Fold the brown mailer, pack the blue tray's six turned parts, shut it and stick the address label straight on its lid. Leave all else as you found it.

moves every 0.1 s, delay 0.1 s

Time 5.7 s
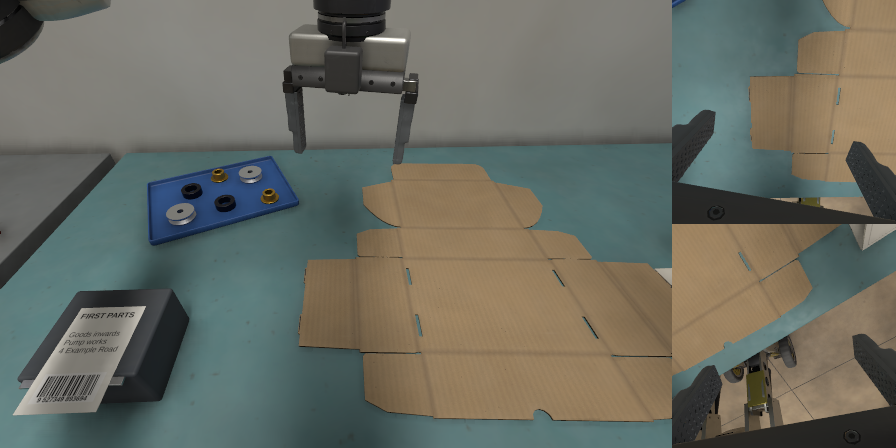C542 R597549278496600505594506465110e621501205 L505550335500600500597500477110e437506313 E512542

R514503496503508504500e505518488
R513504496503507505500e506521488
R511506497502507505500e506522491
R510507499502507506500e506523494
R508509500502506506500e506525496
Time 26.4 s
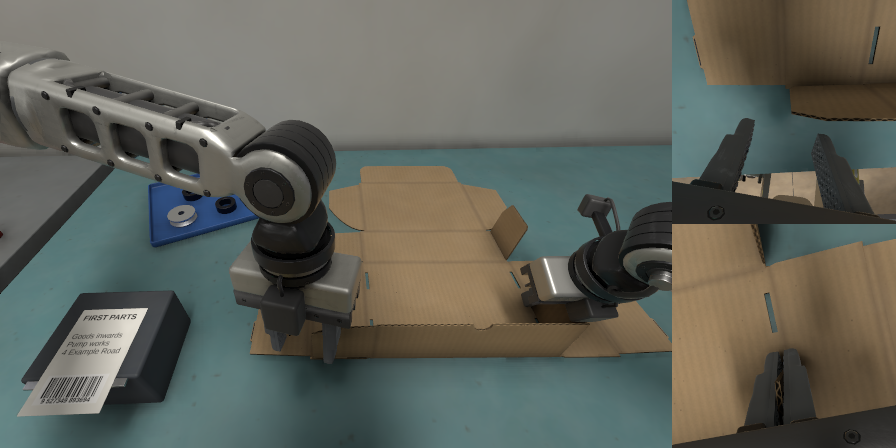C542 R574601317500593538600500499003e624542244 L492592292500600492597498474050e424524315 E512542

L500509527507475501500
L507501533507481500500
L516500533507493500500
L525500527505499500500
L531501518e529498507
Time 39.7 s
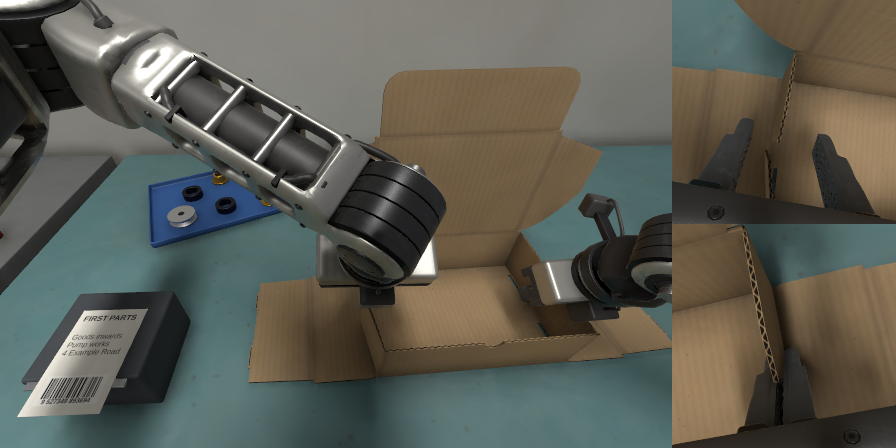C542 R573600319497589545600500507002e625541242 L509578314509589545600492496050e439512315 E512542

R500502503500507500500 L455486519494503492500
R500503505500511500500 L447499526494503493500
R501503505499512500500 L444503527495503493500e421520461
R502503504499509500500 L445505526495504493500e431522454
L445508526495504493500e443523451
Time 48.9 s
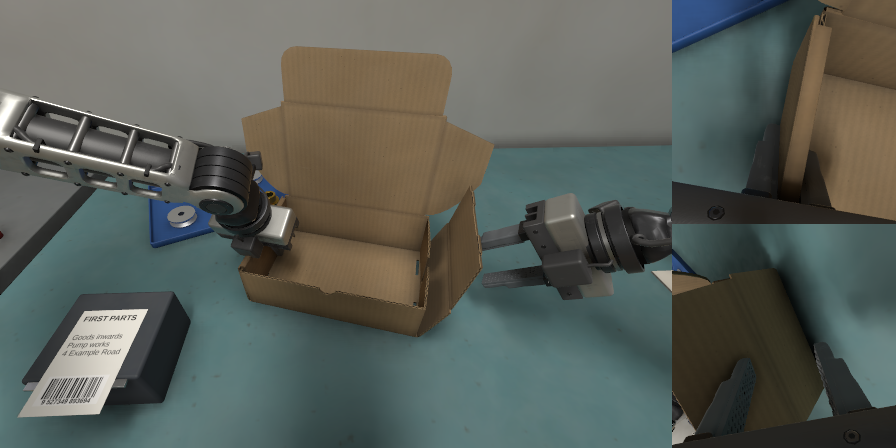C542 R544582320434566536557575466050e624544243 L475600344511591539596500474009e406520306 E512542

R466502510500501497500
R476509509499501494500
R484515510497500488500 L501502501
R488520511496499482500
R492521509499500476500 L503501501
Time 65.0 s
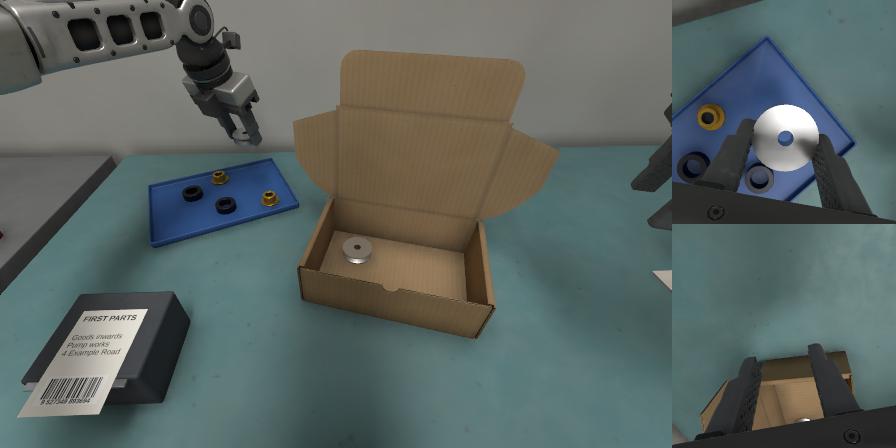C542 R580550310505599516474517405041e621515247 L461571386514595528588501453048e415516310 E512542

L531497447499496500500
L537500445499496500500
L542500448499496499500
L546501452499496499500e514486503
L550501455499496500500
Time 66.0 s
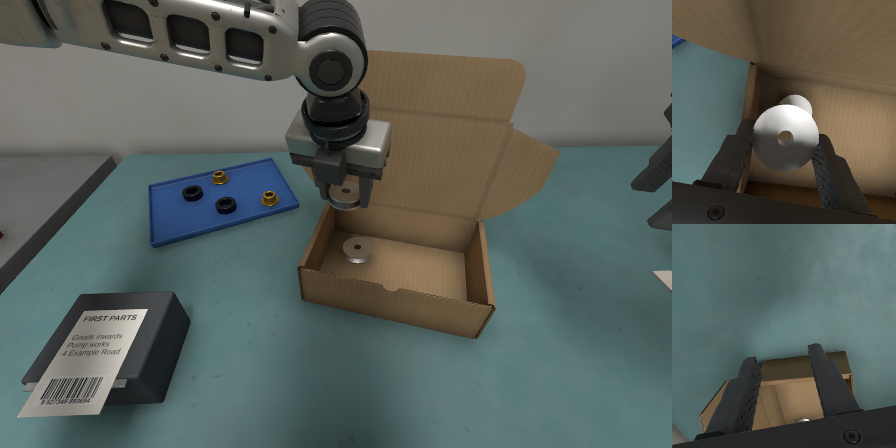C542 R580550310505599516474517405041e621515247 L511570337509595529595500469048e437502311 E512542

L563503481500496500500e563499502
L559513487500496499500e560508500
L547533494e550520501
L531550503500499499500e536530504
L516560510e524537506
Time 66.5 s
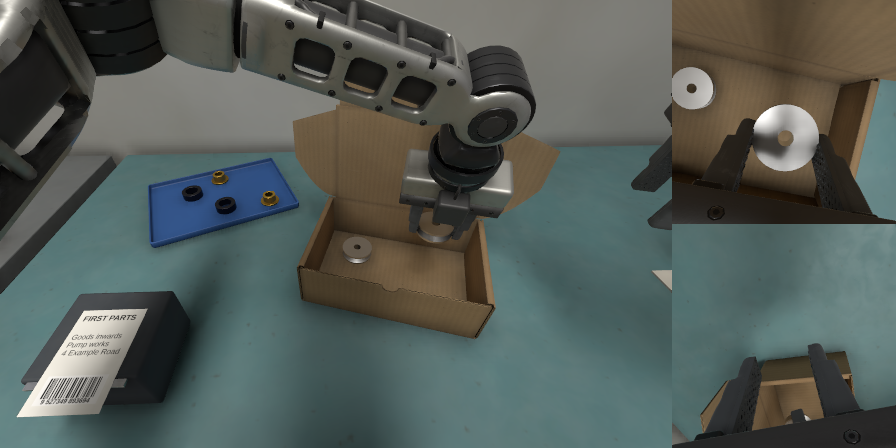C542 R580550310505599516474517405041e621515247 L539584331507595529597500474048e466510312 E512542

L505556510e514532505
L500538506
L499519503
L498508501
hold
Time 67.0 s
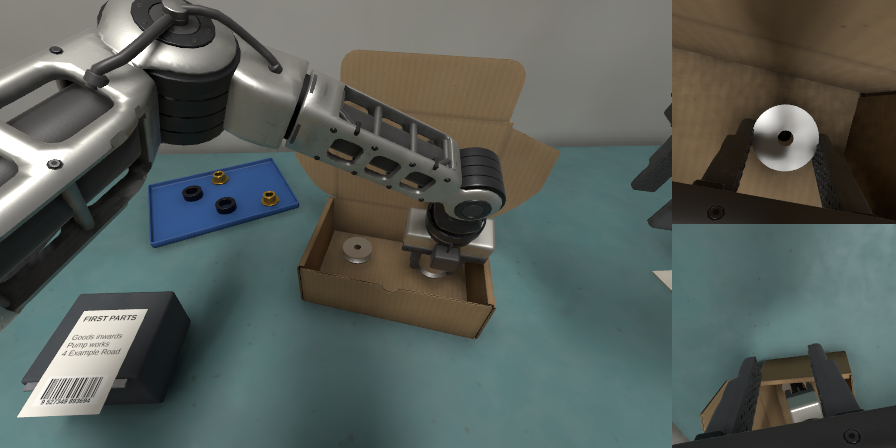C542 R580550310505599516474517405041e621515247 L541601334508595530597500474048e471520313 E512542

hold
hold
L499501501500500500513
hold
hold
hold
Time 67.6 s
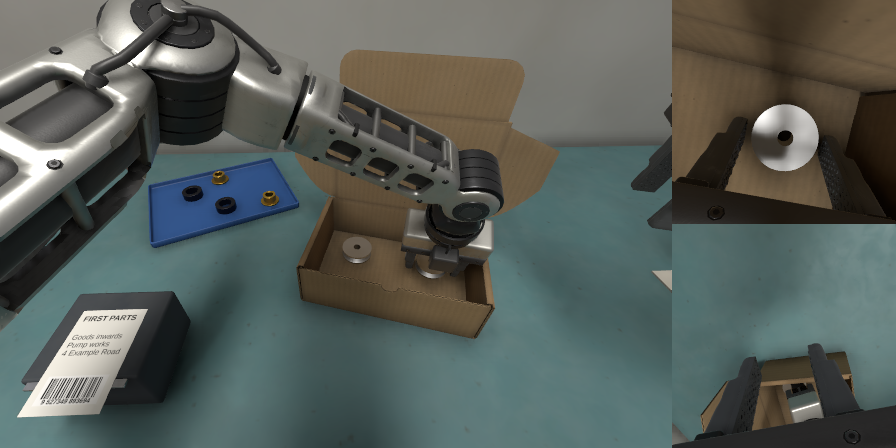C542 R580550310505599516474517405041e621515247 L541601334508595530597500474061e470520313 E512542

L499489498
L498463494
L495442490e487465495
L489438487e482462493
L478446486e473467494
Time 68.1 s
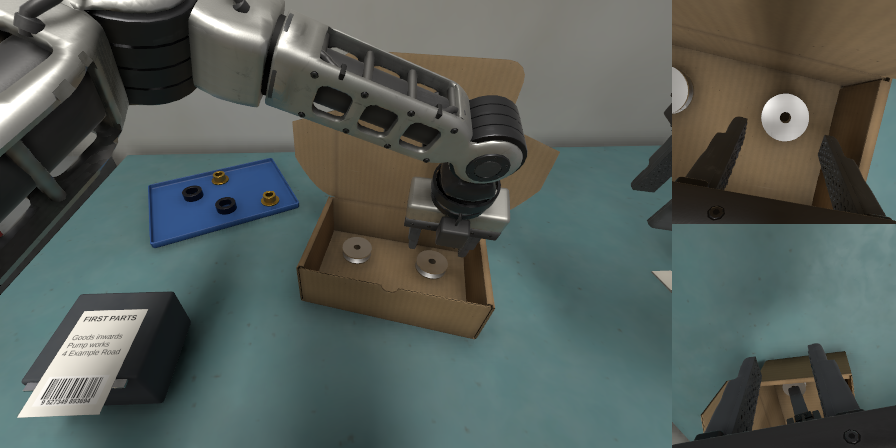C542 R580551310505599516474517405041e621515247 L538580330508595530597500474061e464507312 E512542

L462457485498500501500e460472495
L450467485
L443475485498500501500
L439481489497499501500
L438485497497499501500e438497486
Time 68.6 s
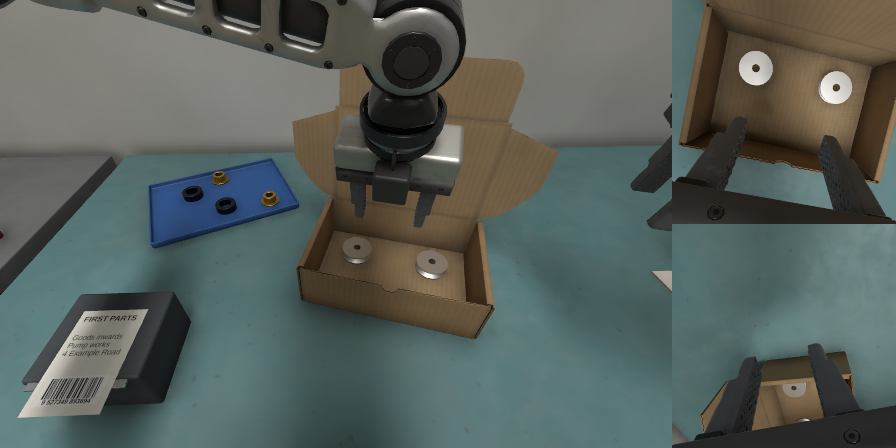C542 R580551310505599516474517405041e621515247 L511563323508596527597500474061e436497308 E512542

L438490508497500501500e440504483
L441494520e445513484
L444499531498500501500e454518486
L449503539498500502500e464518488
L458507546498500502500e480517495
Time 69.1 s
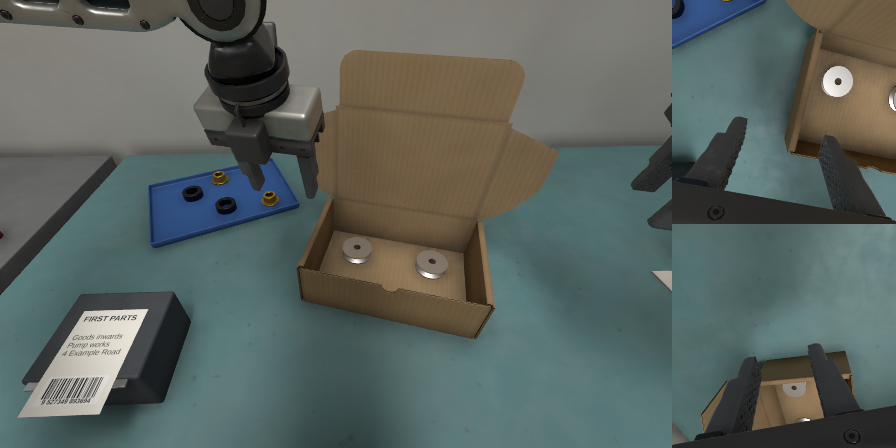C542 R580550310505599516474517405041e621515247 L480560336507597524597499474061e408503300 E512542

L468512553498500501500e495515504
L478516558498499501500e508513512
L487519560498499501500e520512518
L493524558498500501500e527514521
R500500500 L495532554e529519522
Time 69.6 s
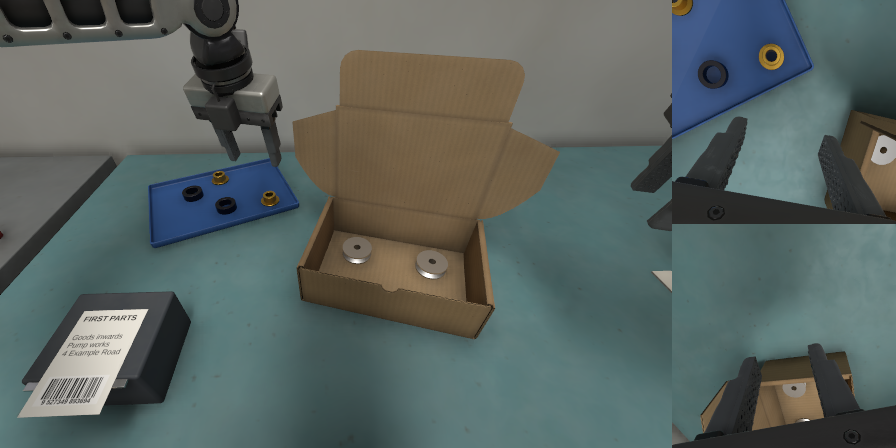C542 R580550310505599516474517405041e621515247 L469569366505598519597499474061e413511307 E512542

L496543543499500501500e527523519
L498555526499500501500
L500550512
L500526505
L501506501
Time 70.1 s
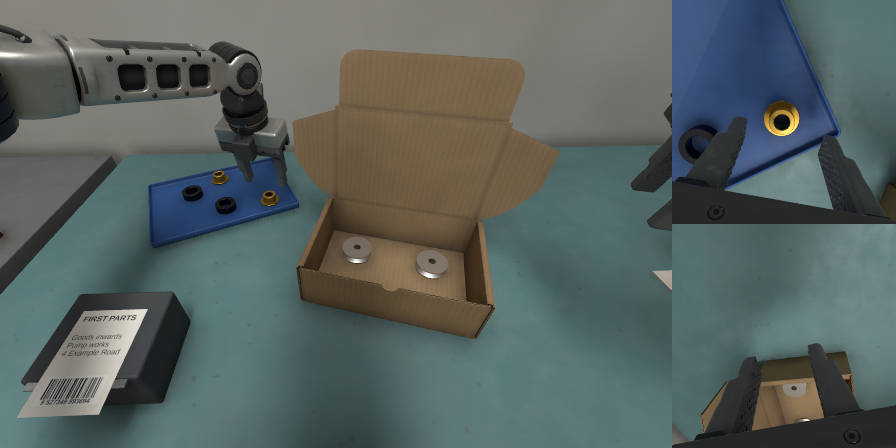C542 R580550310505599516474517405041e621515246 L468591379504598517597500474061e422523314 E512542

L501500500500500500500
hold
hold
L500509499500500500477
L500518499
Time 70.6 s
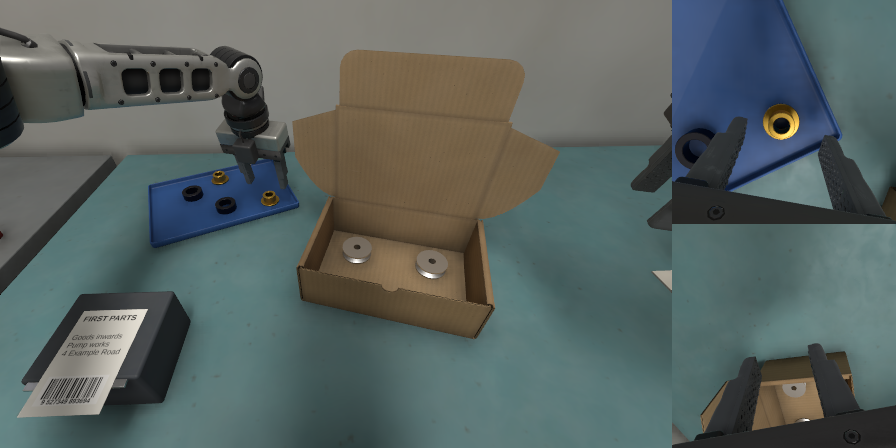C542 R580550310505599516474517405041e621515247 L468592379504598517597500474061e422524314 E512542

L499522500
L500519500
L500511500
L500504500
hold
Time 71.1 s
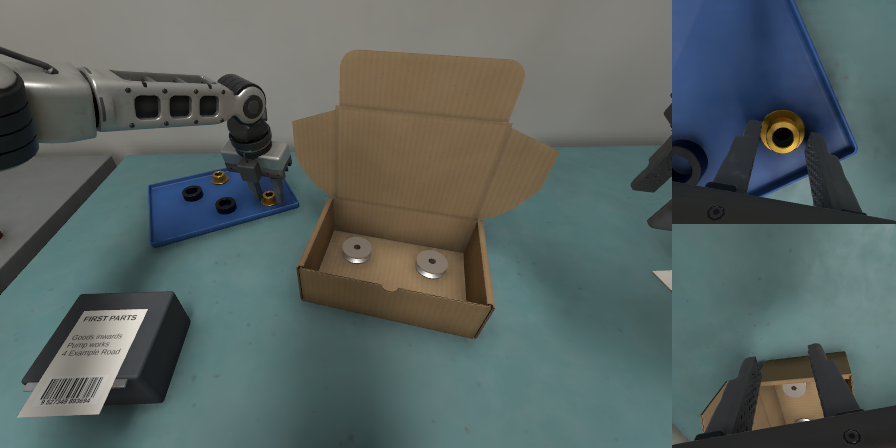C542 R580550310505599516474517405041e621515247 L468600379504598517597500474038e423527315 E512542

hold
L500499500500500500462
hold
hold
hold
L500485500e500489499
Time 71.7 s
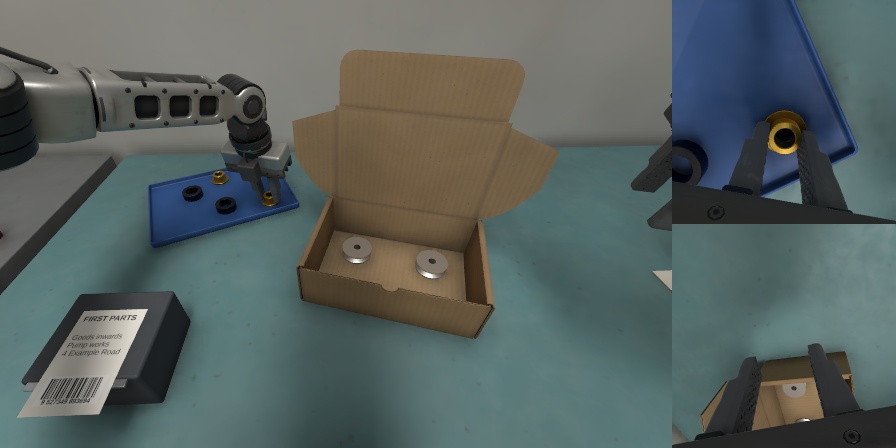C542 R580550310505599516474517405041e621515247 L468600379504599517597500474025e423527315 E512542

L500457500
L501439494
L500439483
L500454467e478474484
L501474449e470479479
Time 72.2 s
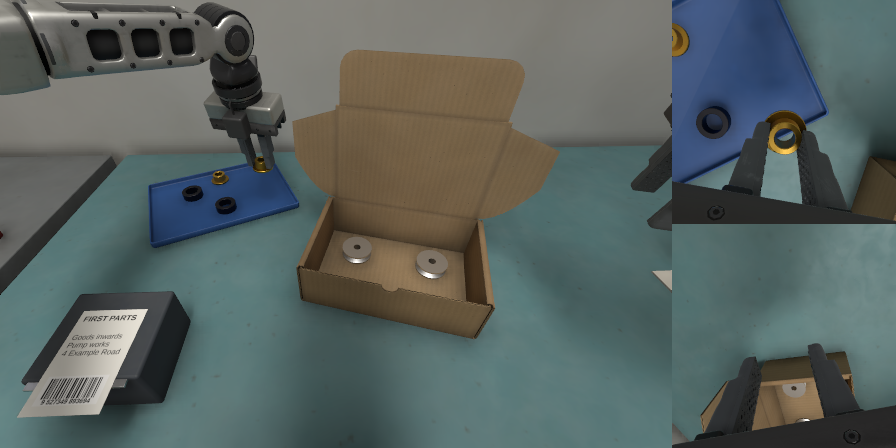C542 R580551310505599516474517405041e621515247 L468573372504598517597500474025e416514309 E512542

L507490439e471488480
L517498437e482492486
L529500441e498491495
L539501447e514489504
L549501456e529488512
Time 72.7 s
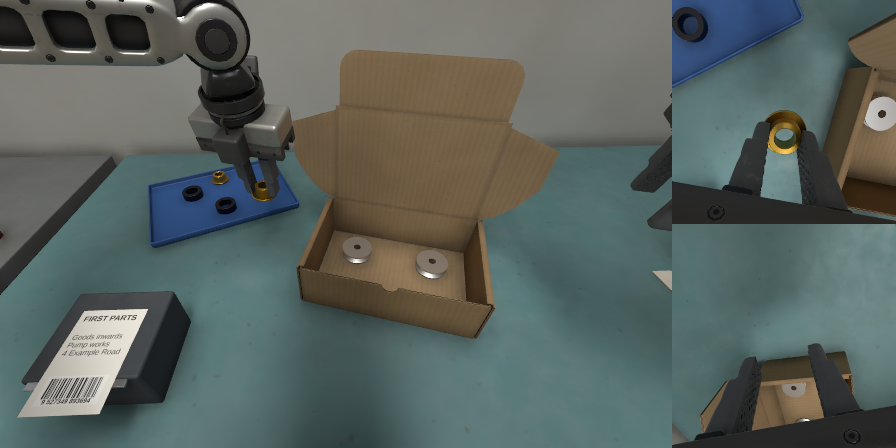C542 R580550310505599516474517405041e621515247 L479570340504598517597501474025e410507304 E512542

L557502466e543488517
L556513476e548494518
L547532485e545506518
L531549493e535519517
L514561499e521527514
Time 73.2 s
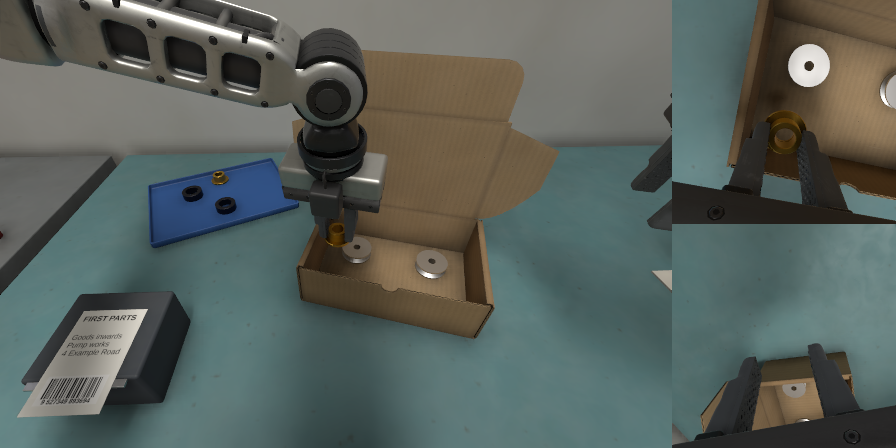C542 R580551310505599516474517405041e621515247 L504583327503599517597501474025e433508313 E512542

L504555502
L500536501
L500518500
L500507500
hold
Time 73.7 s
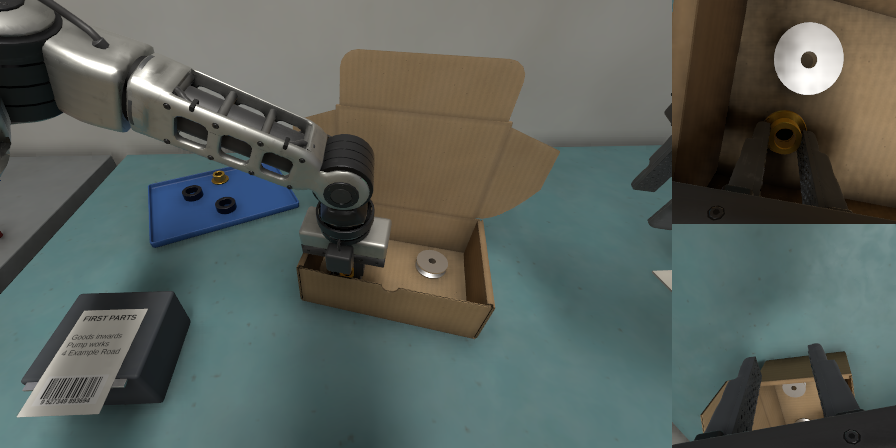C542 R580550310505599516474517405041e621515247 L506600328504598517597500474025e437516316 E512542

hold
hold
L499501500500500500529
hold
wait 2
L500495500
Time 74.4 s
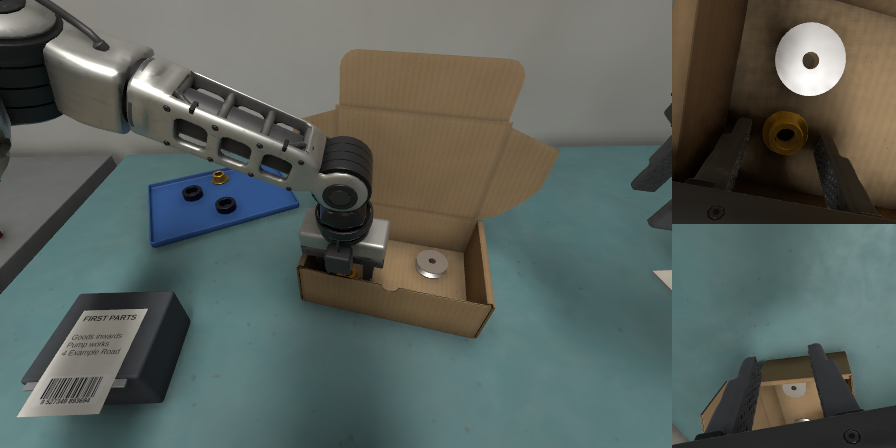C542 R580550310505599516474517405041e621515247 L505600328504598517597500474054e437517316 E512542

L500471499
L498446499e489472490
L489439505e480471487
L477446513e472478485
L462466525e464492486
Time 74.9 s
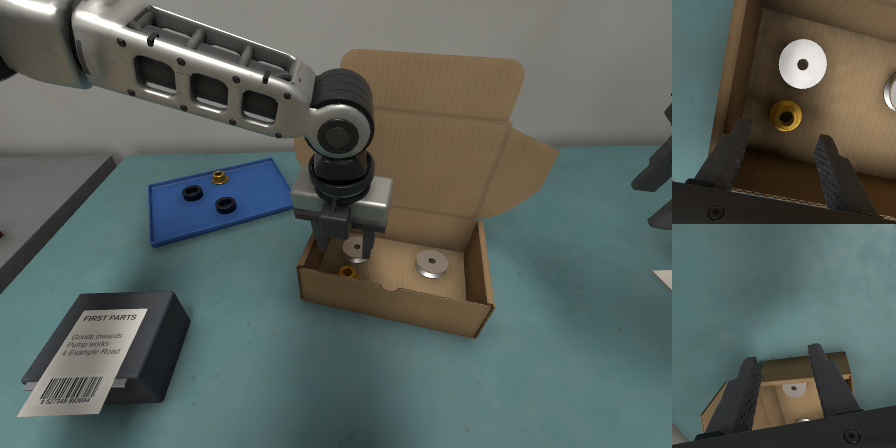C542 R580550310505599516474517405041e621515247 L502578329505598517597500474054e428505311 E512542

L451485534e460504487
L445496538e461510487
L445500538e466512487
L445501538e472513488
L445501538e477512489
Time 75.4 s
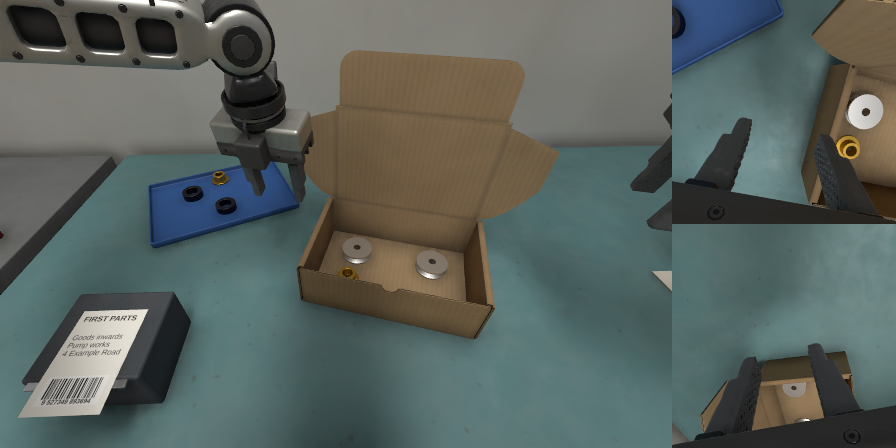C542 R580551310505599516474517405041e621515247 L475572349505599516597500474054e408510304 E512542

L445501538e482510491
L446501538e488508494
L446501538
L446502538
L448509537
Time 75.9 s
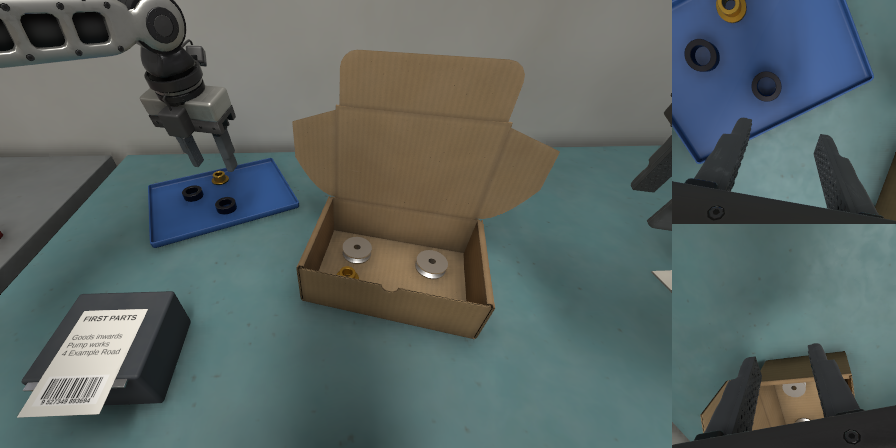C542 R580550310505599516474517405041e621515247 L444572370505599516597499474054e402516301 E512542

L453520534
L468539524e508517510
L483551513e506519508
L494536505
L500513502
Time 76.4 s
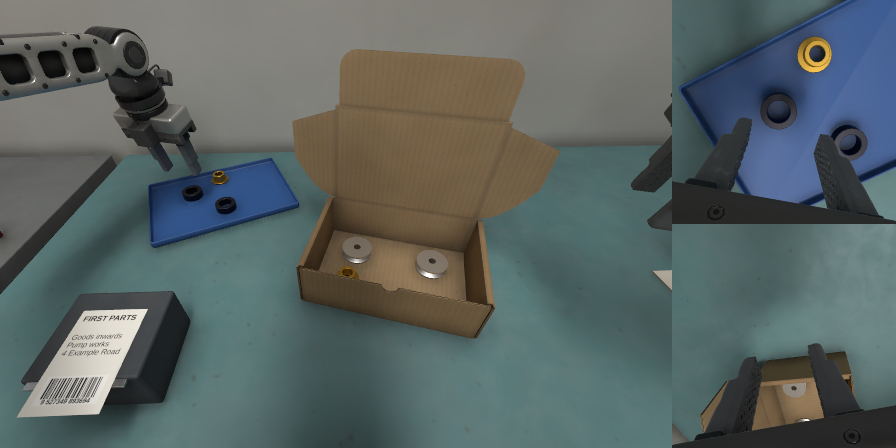C542 R580550310505599516474517405041e621515246 L426590383505599516597500474054e405525305 E512542

hold
hold
L501510501
L501520501
L500524501
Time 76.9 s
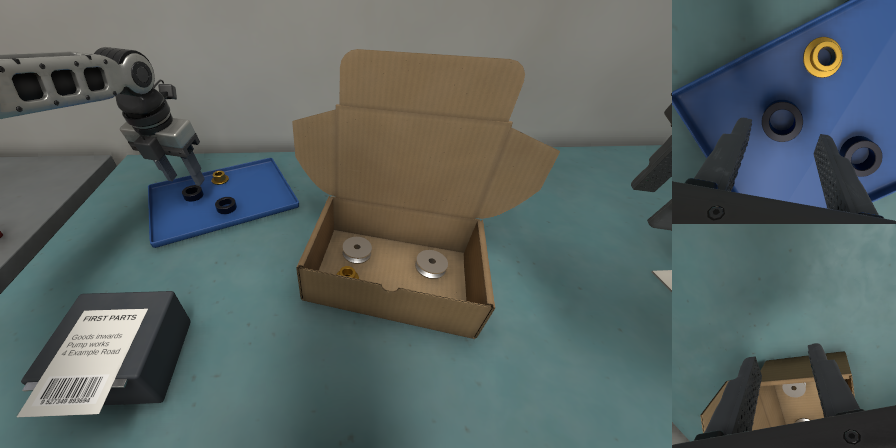C542 R580550310505599516474517405041e621515247 L426594384504599517597500474054e406527306 E512542

L500522500
L500513500
hold
hold
hold
L500500500500500500460
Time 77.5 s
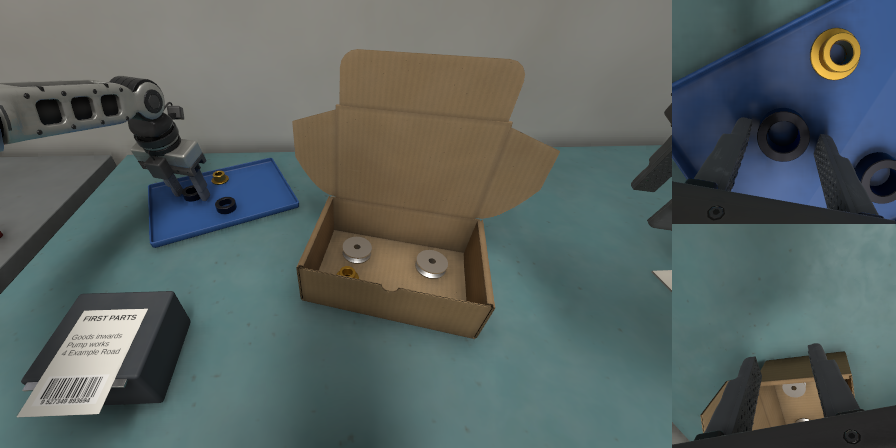C542 R580550310505599516474517405041e621515247 L426601384504599517597500474054e406530307 E512542

L500500500500500500460
L500500500500500500461
hold
L500485500
L500458500
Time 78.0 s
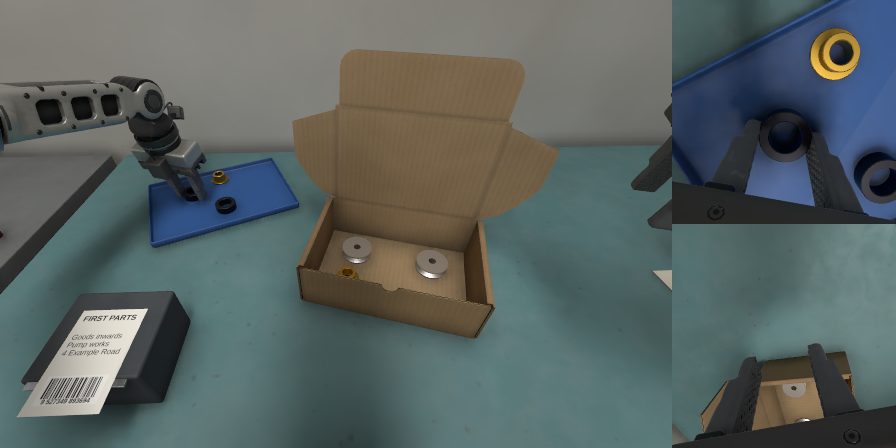C542 R580550310505599516474517405041e621515246 L426599384504599517597500474039e406529306 E512542

L505440497e496473494
L513438492e498470494
L527451485
L543471476
L552487470
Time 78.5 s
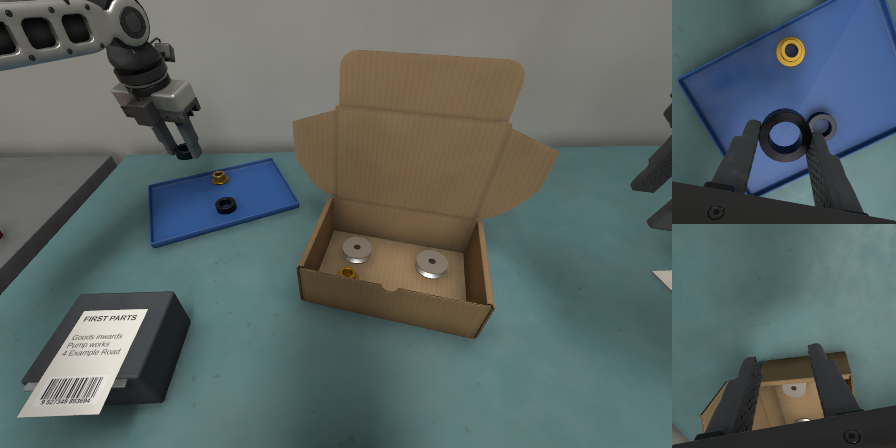C542 R580551310505599516474517405041e621515247 L438572377504598517597500474039e404516303 E512542

L556495468e504488499
L557499467
L558500467
L558500468
L558500468e525489511
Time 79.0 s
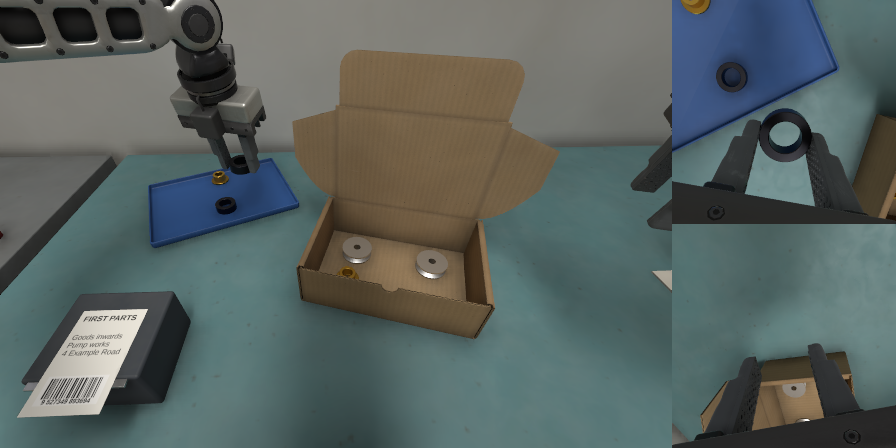C542 R580550310505599516474517405041e621515247 L469570359504598517597501474039e410511305 E512542

L557500467e529487511
L556499467e533488511
L557499467e537490511
L557500467e542491510
L557500468e546491508
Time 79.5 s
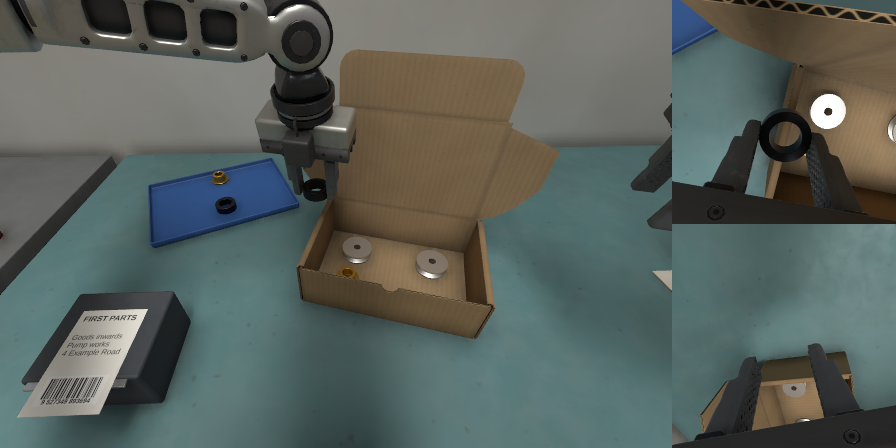C542 R580550310505599516474517405041e621515247 L500570340504598517597500474039e430504311 E512542

L557499468e549493505
L557500467e551495502
L556503468e552498499
L550515472e549505499
L539535479e542515500
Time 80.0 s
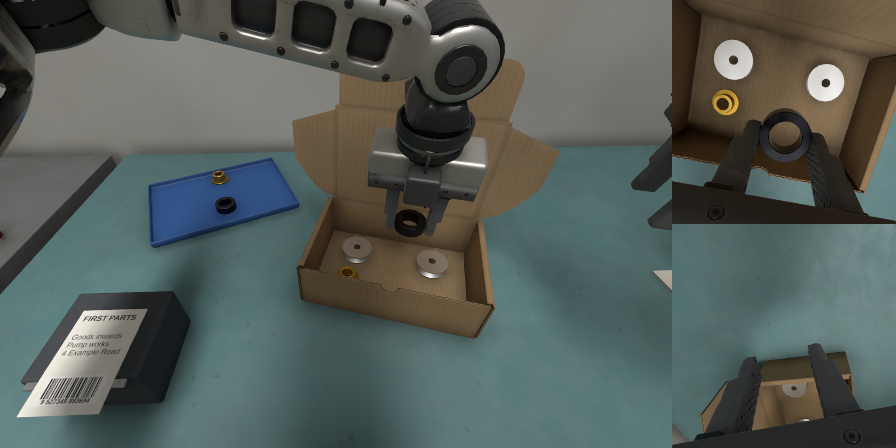C542 R580550310505599516474517405041e621515247 L530573322504599517597501474039e458503311 E512542

L526551489
L511561497
L502554501
L499536502
L499518502e502507501
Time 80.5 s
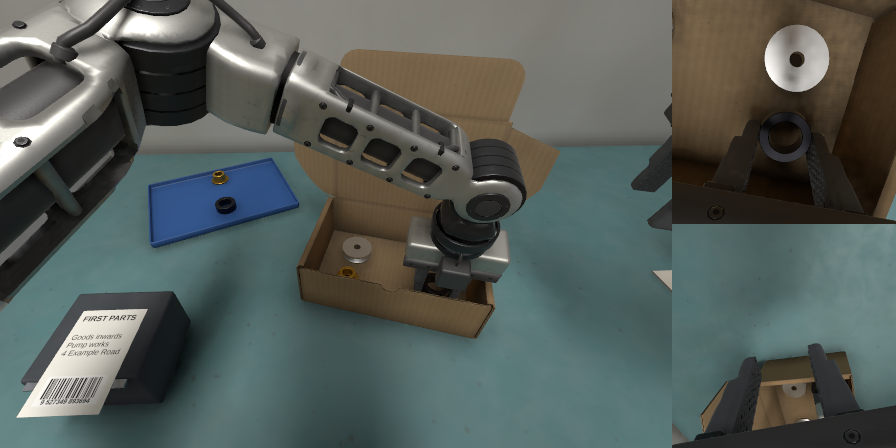C542 R580550310505599516474517405041e621515247 L538600319504599517597500474039e469517313 E512542

hold
hold
hold
hold
L499501500500500500514
hold
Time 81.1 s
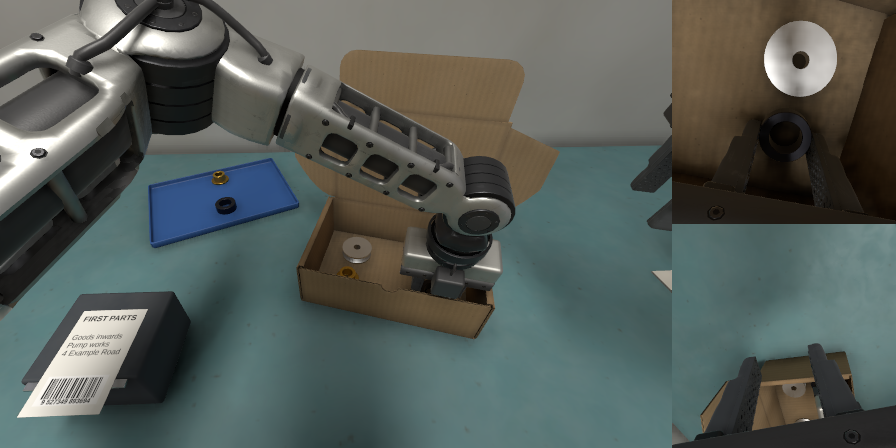C542 R580551310505599516474517405041e621515247 L537601319505598517597500474051e469518313 E512542

hold
hold
L500485500
L500458499
L495441500e485469495
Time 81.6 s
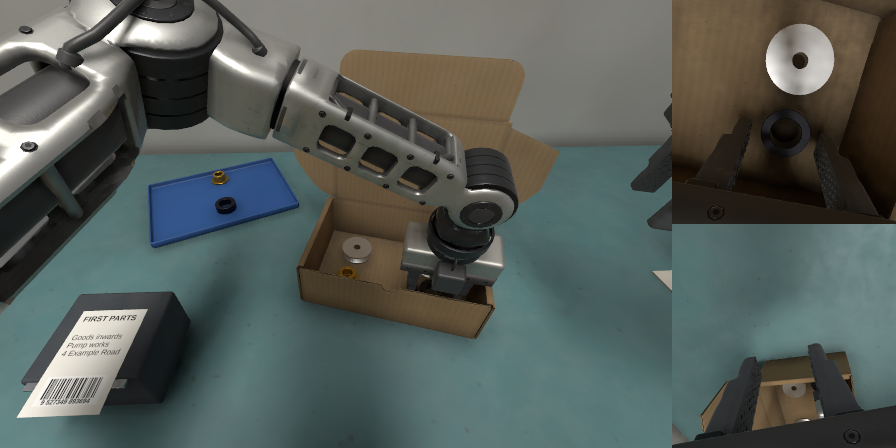C542 R580551310505599516474517405041e621515247 L537593319505598517597500474053e467513313 E512542

L487440505e479468494
L474453514e468476497
L458472523e456487501
L448488530e449496502
L444497533
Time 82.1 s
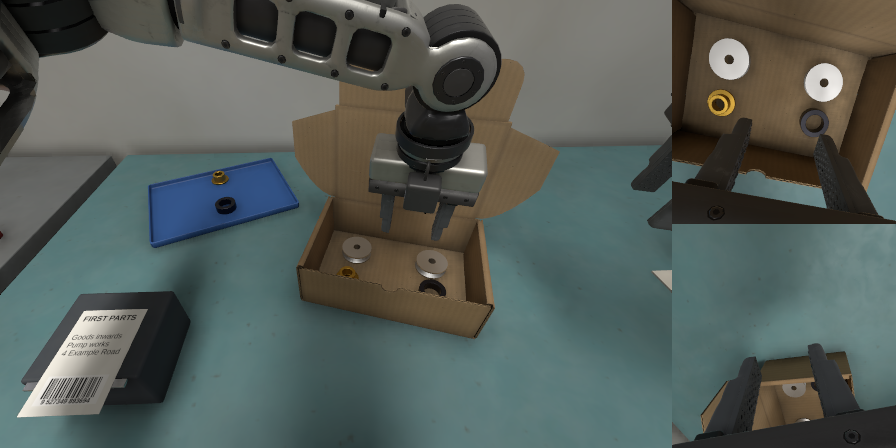C542 R580550310505599516474517405041e621515247 L517572331505598517597499474053e447503312 E512542

L444500533
L444501532
L444501533e458507492
L445501533e462506490
L445500533e465508489
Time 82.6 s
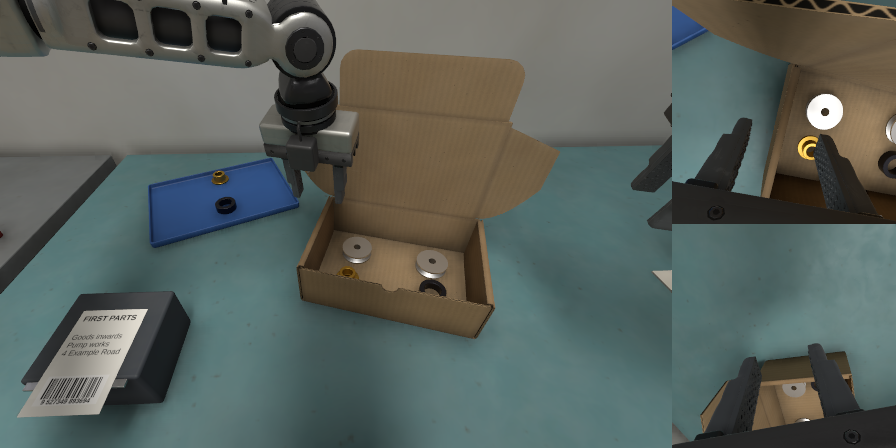C542 R580550310505599516474517405041e621515247 L489572347505599516597499474053e421507309 E512542

L444500533e469510489
L444500533e473511490
L445500532e478510491
L446506532e483511493
L448515531e488513496
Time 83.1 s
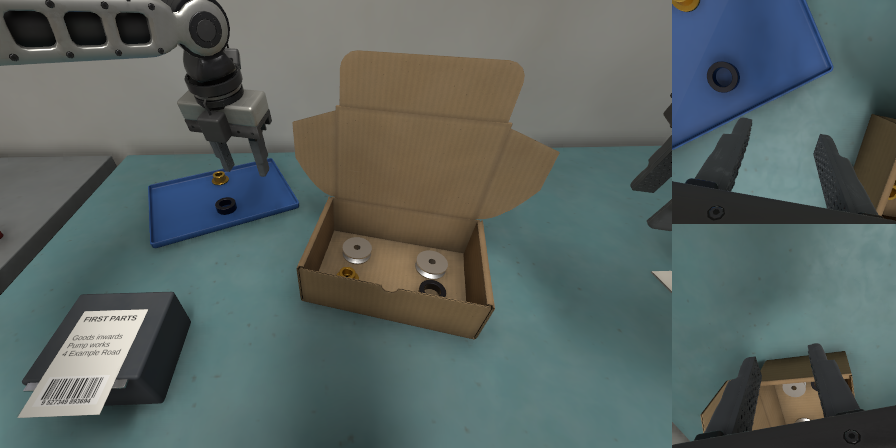C542 R580551310505599516474517405041e621515247 L459573366505599516597499474053e407513304 E512542

L459530524
L476548514
L489545507
L497522503
hold
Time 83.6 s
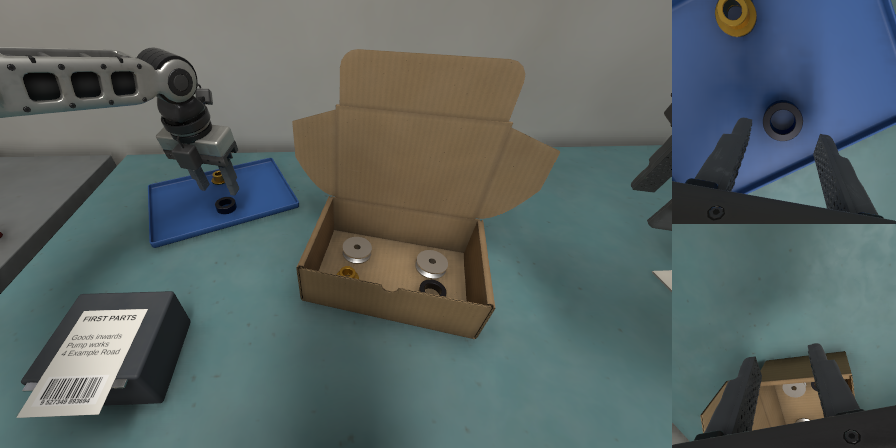C542 R580550310505599516474517405041e621515246 L446591373505599516597500474053e405522305 E512542

hold
hold
L501510499
L501520499
L500525499
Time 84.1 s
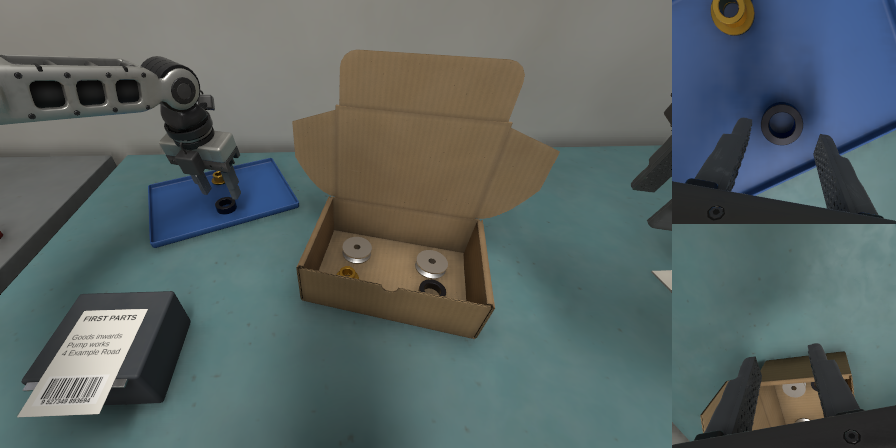C542 R580550310505599516474517405041e621515247 L446595373505599516597500474053e405524306 E512542

L500522500e503506503
L500513500
hold
hold
hold
L500500500500500500460
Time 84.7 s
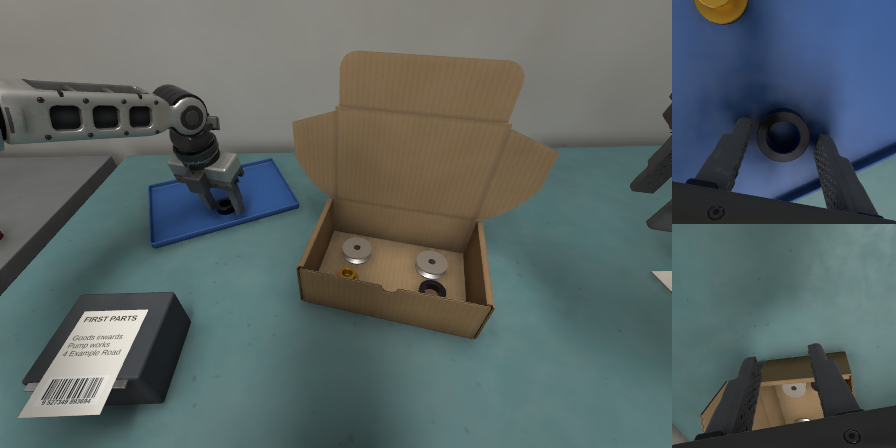C542 R580551310505599516474517405041e621515247 L446602373505599517597500474053e406526306 E512542

L500500500500500500460
L500500500500500500460
hold
L500484500
L500457500
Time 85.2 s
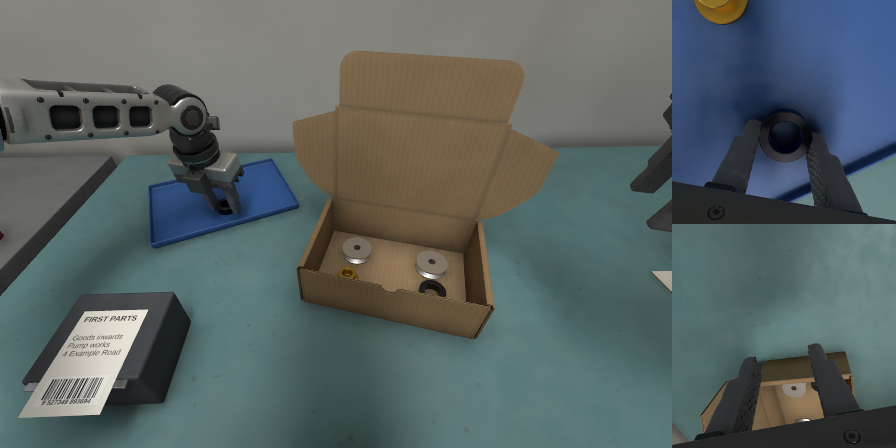C542 R580551310505599516474517405041e621515246 L446599373504599516597500474039e406525306 E512542

L506439498e498475494
L515437492e502473495
L529451485e507476498
L545472477
L556488472
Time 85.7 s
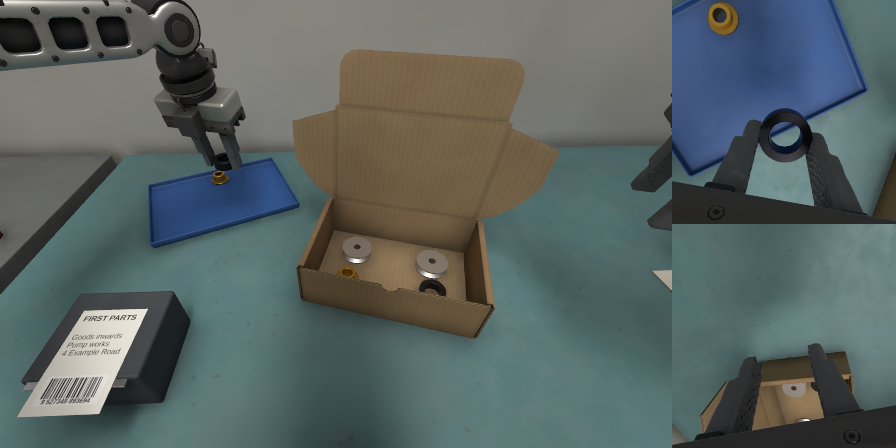C542 R580550310505599516474517405041e621515247 L459572367505598517597500474039e408512304 E512542

L559496470
L560499470e528489511
L560500470e534486511
L560499470
L559499470
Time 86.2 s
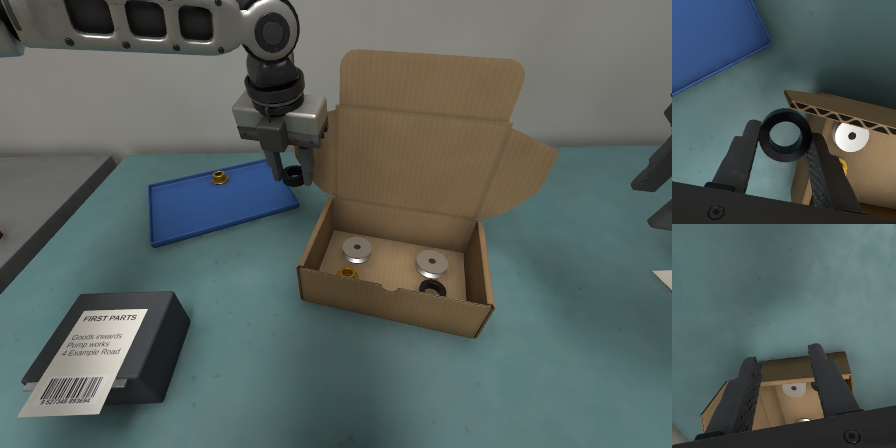C542 R580550310505599516474517405041e621515247 L492570350504598517597500474039e425506310 E512542

L559501469
L560503470e549494506
L554515476e548500505
L543534486
L528551498
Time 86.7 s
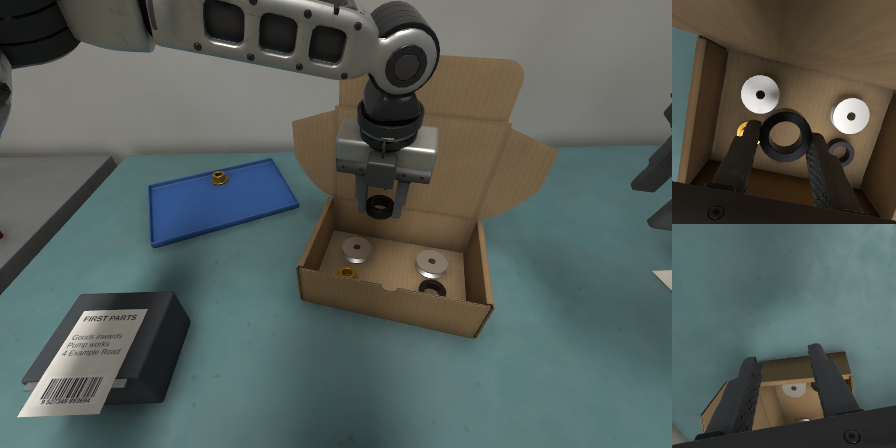C542 R580551310505599516474517405041e621515247 L521578335504599517597501474039e450507314 E512542

L514561507
L504555509e513529506
L500536506
L499517503
L498507501
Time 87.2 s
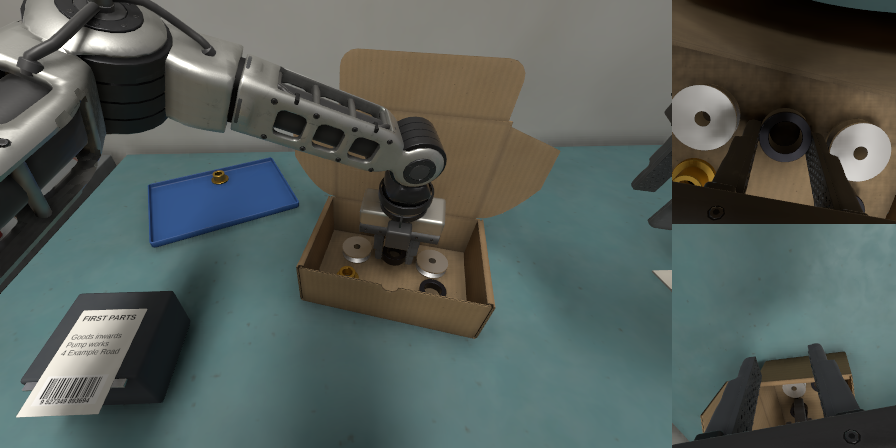C542 R580550310505599516474517405041e621515247 L526601338505599517597500474039e457520317 E512542

hold
hold
L499501500500500500513
hold
hold
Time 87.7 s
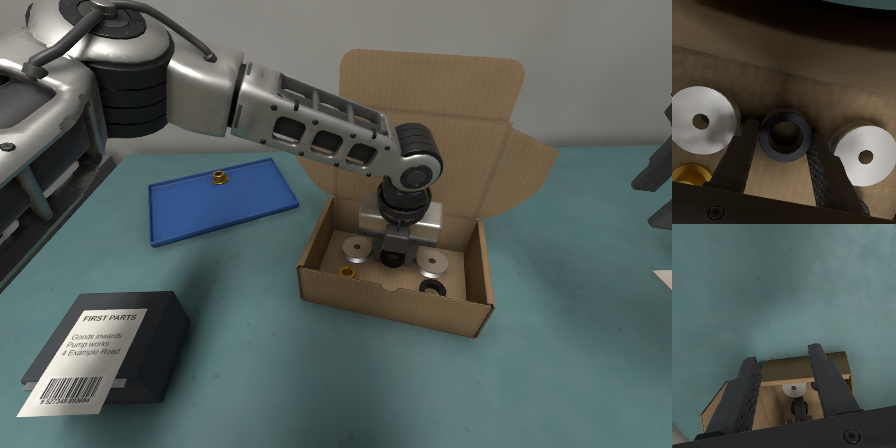C542 R580550310505599516474517405041e621515247 L525601338505598517597500474052e457520317 E512542

hold
L500485498
L499460493
L494444491e486467493
L487442492e481465491
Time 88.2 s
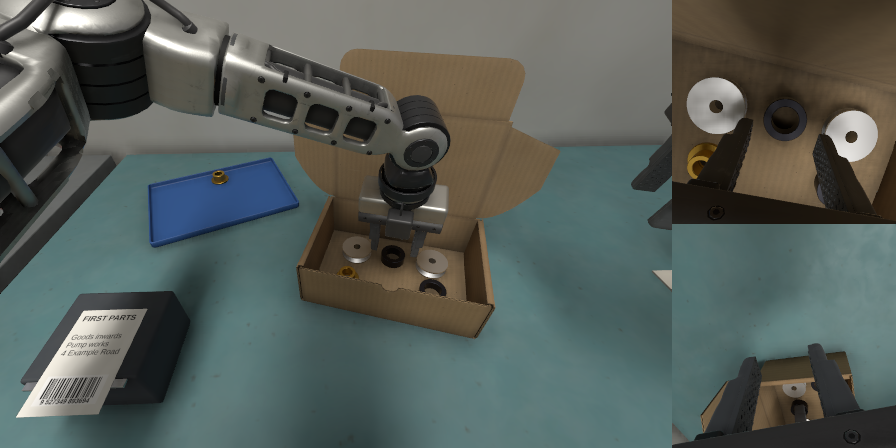C542 R580550310505599516474517405041e621515247 L524587335505598517597500474052e453511315 E512542

L473452497500499501500
L455469503501497500500
L444485509502496500500
L440495514502496500500e447498489
L441499518501496500500e450503487
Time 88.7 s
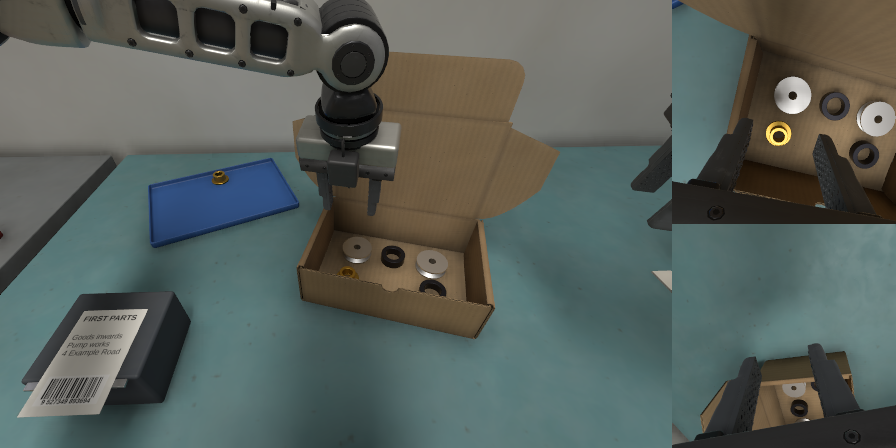C542 R580551310505599516474517405041e621515247 L500572338504598520598500479052e429504310 E512542

L442500523501496500500e454506485
L444501528502497501500
L447501533502497501500
L449501536502496500500
L450501538502496500500
